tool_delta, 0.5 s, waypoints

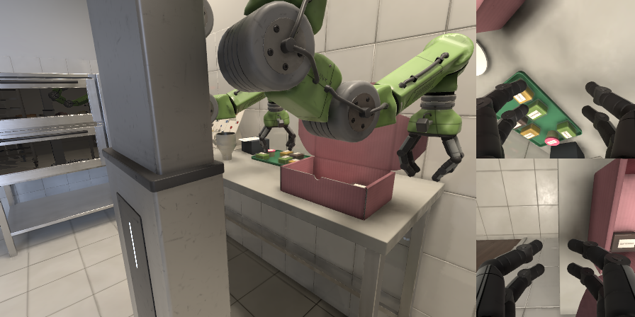R 442 196 553, 3 100 3, -64 0 77, 32, tips 18 -24 146, 18 24 146, -18 24 147, -18 -24 146. L 145 205 929, 6 97 22, -100 7 -2, 76, tips 18 46 146, 18 -46 147, -18 -46 147, -18 46 147. Base. Camera 315, -1 26 97, 100 4 0

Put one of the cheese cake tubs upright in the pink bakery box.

R499500500500500500500t500500500i500500500m500500500r500500500 L331446566486496438501t500500500i500500500m500500500r500500500 B500500500
